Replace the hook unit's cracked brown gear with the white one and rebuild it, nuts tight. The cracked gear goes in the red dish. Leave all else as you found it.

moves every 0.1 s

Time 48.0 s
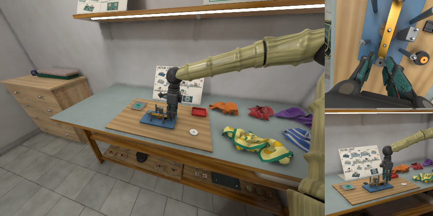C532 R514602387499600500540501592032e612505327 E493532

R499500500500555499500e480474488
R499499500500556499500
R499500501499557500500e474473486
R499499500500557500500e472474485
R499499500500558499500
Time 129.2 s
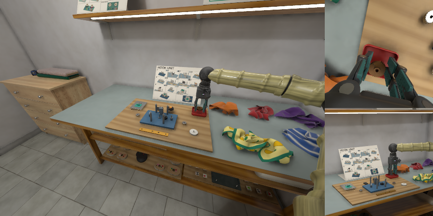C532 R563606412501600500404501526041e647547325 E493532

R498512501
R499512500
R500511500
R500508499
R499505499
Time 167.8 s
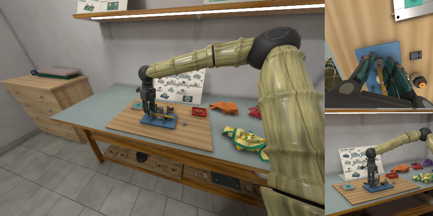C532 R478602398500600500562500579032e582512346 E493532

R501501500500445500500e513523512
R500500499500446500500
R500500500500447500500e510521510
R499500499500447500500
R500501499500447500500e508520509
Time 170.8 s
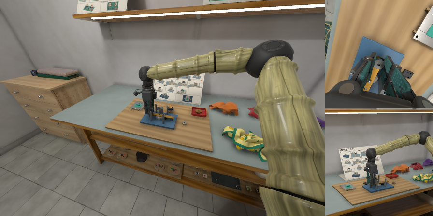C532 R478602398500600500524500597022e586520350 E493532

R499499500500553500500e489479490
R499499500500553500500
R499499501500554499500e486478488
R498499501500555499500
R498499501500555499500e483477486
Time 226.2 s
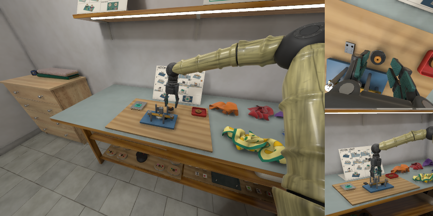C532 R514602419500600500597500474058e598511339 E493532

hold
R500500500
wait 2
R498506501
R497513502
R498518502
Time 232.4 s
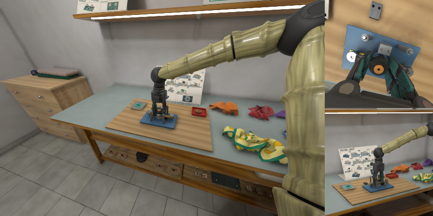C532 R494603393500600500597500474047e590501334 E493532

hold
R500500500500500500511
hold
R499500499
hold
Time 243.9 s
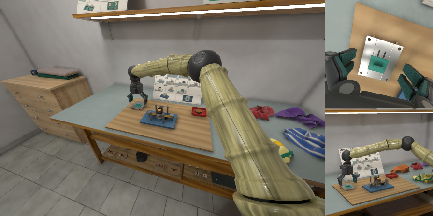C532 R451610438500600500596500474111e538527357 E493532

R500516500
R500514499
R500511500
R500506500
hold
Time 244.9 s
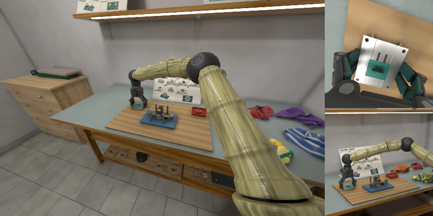C532 R451616438500600501596500474095e538529358 E493532

R500497500
R500492500e502500501
R499487500
R500486499
R499488499
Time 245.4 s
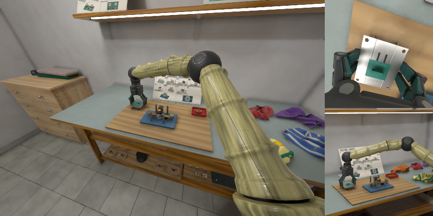C532 R451612437500600501596500474095e539528358 E493532

hold
R500498500
hold
hold
R501490499
R503481497
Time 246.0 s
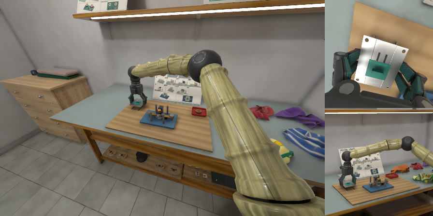C533 R451611437500600500596500474095e539526357 E493532

R509470490
R517466482e523475489
R525470474e534472486
R531478469499500500500e540471483
R534485465e543473482
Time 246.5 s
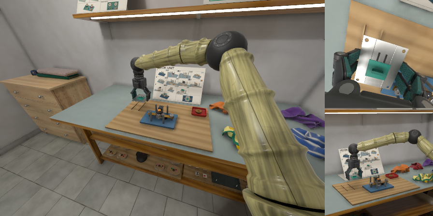C533 R462595427500600501596501474095e553513350 E493532

R536489464e544476481
R536491464499500500500e543479480
R536492464e542481478
R536492463e541482477
R535493464e540485477
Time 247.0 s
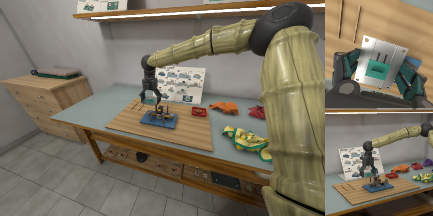C532 R482590407499600501596501474095e577500338 E493532

R532497468499500500500e536489480
R526503473e529494484
R517510483
R508514491
R502510497
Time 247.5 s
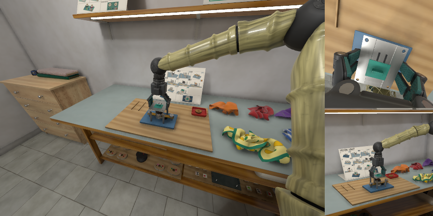C532 R494592395499600501596501474095e590497331 E493532

hold
R500500500
hold
hold
hold
R500499499
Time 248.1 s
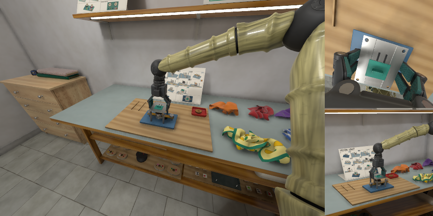C532 R494594395499600500596501474095e590498332 E493532

R500500498
R501500498501500500500
R501502499
R500503499
R499504500
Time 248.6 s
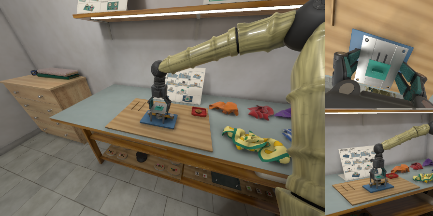C532 R494596394499600501596501473095e590498331 E493532

R499503500
R500503499
R500504499
R500504500
R499504500e501504504
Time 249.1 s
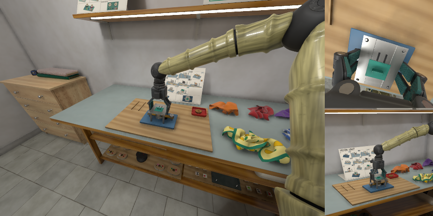C532 R494597395500600501596501474095e589498332 E493532

Re503504503
R500499500e499498498
hold
hold
hold
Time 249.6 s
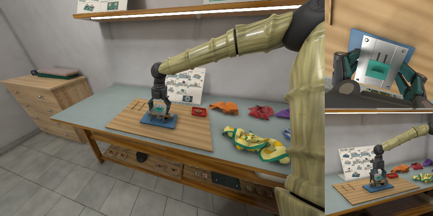C532 R494597395499600501596501474095e590498332 E493532

hold
hold
R500500500500500500516
hold
hold
hold
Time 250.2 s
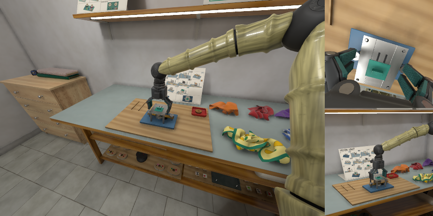C532 R494597395499600501596501474111e589498332 E493532

R499497500
R499489499
R499479498
R499468497e504492490
R499461494e505490488
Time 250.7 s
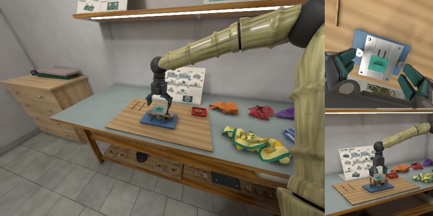C532 R494591394499600501596501474111e590495329 E493532

R498459492e503488485
R497463490e502488486
R497473490
R498485492
R498498495
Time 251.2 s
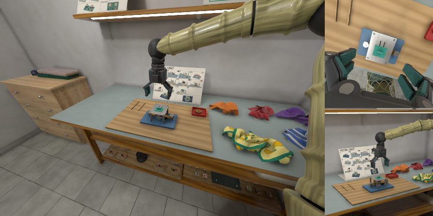C532 R493572389499600501596501473111e591490322 E493532

R499505497
R499505499
hold
R500500500
hold
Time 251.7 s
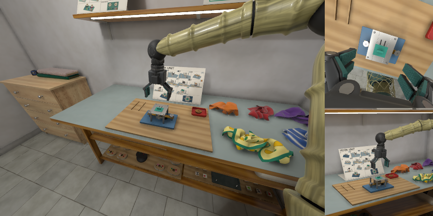C532 R493574388499600501596501473112e591490322 E493532

hold
hold
hold
hold
hold
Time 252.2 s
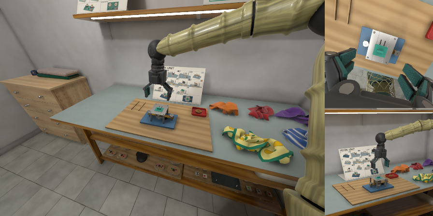C532 R493574388499600501596501473111e591490322 E493532

done
